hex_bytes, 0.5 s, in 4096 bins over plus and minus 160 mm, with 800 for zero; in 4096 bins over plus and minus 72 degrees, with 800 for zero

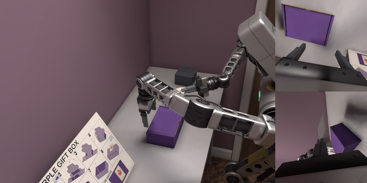R 182 811 1209, -98 16 -11, 17 98 -7, 0. L -1 799 1002, 5 99 13, -36 14 -92, 100. Base. Camera 960, -4 55 83, 100 7 0

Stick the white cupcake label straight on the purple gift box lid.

29C7FEAD57987E7831FFF80080080080080080016D800800800
